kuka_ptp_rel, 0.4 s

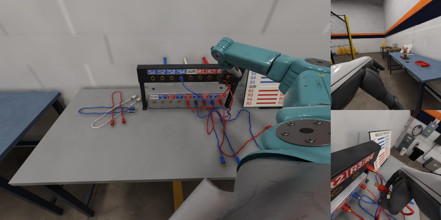R joints 60 85 -57 79 55 -97 128, 359 -701 1065, 23 -8 -97, -65 -75 -9, 4, tips 19 33 107, 18 59 107, 6 44 63. L joints -36 42 38 134 19 -48 86, 394 476 1064, 68 -21 -70, -52 -82 -25, 72, tips 15 12 123, 16 -106 124, 6 -44 74. Torso joints 387. Base. Head -42 42. Camera 105 -56 1450, 55 -50 -67, -67 -74 0

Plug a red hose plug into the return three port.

R: PTP_REL {A1 0.05, A2 -3.52, A3 -0.07, A4 -6.12, A5 -2.06, A6 2.32, A7 -2.21}
R: GRIP(0.0)
R: SET_thumb({thumb_x 0.2, thumb_y 0.2, thumb_z -1.1})
R: SET_middle({middle_x 0.0, middle_y 1.0, middle_z 0.1})
